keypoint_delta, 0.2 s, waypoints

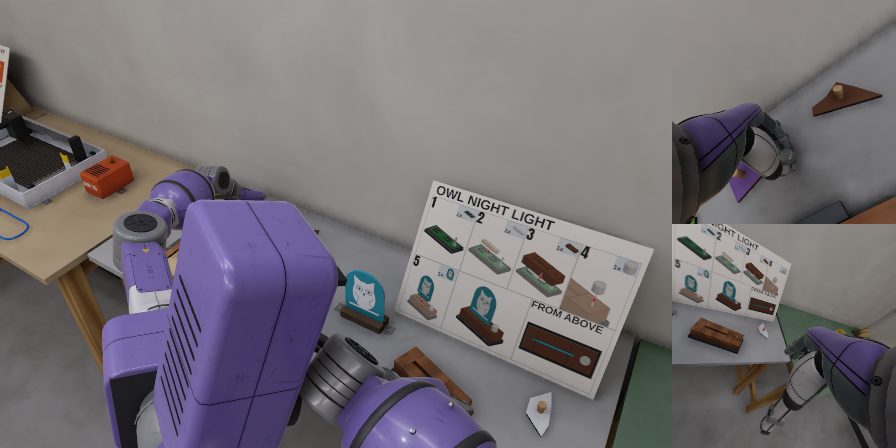R 86 648 372, 0 100 0, 94 0 35, 96, tips 15 -12 123, 21 106 124, 4 106 125, -13 107 122. L -235 873 1104, 0 100 0, -55 0 -84, 15, tips 15 -30 124, 24 -60 125, 6 -60 125, -10 -40 64. Base. Camera 892, -2 62 78, 100 2 0

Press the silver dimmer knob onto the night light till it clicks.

L501491498507500514491500490t501485496i499508498m499507497r500500497 B500500500
